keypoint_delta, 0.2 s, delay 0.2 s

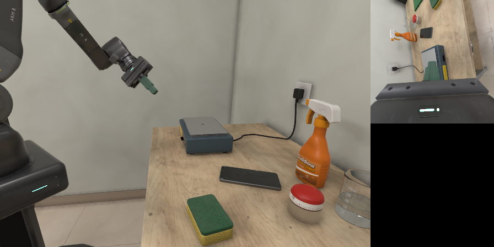R -115 98 700, 67 64 -38, -70 72 -2, 0. Camera 318, 0 30 95, 100 0 0

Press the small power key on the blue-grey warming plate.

R524528472491513505491519527
